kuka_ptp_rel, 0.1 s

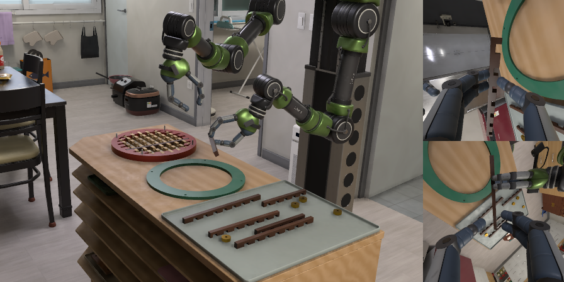R joints -25 60 60 -7 -107 -127, 660 105 1137, -34 32 -88, -80 40 46, 26, tips 0 -22 145, 12 21 146, -12 21 146. L joints -9 -1 126 3 -102 -23, 566 104 1011, 79 -41 -46, -34 32 -88, 11, tips 0 14 145, 12 -15 146, -12 -14 146. Torso joints 640. Base. Camera 1505 1356 1527, -56 -76 -32, -81 59 3

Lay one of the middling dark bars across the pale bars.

R: PTP_REL {A1 -0.61, A2 -1.42, A3 0.50, A4 -0.12, A5 0.83, A6 0.68}
R: GRIP(26.1)
L: GRIP(0.0)
